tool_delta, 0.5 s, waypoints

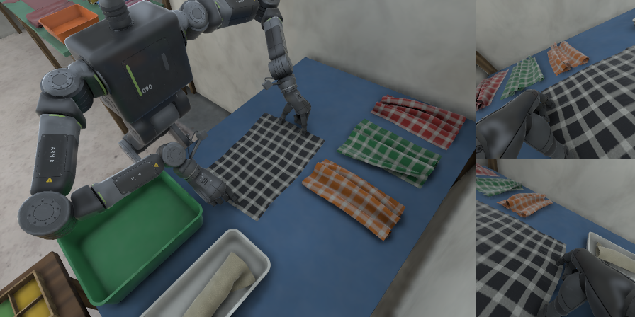R -130 726 429, 18 97 19, 75 -1 -66, 64, tips 15 -10 123, 15 95 127, 6 43 74, -10 40 66, -22 39 60. L 122 726 691, -17 97 -20, -75 0 66, 63, tips 15 10 124, 15 -94 127, 6 -43 74, -10 -41 66, -22 -39 59. Base. Camera 740, -9 79 61, 99 12 0

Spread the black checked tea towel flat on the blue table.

R507502486501495500472t500520501i500488499m500500501l500500500 L505501486499495501476t500482501i500509499m499500500r500500499l500500500 B500500500
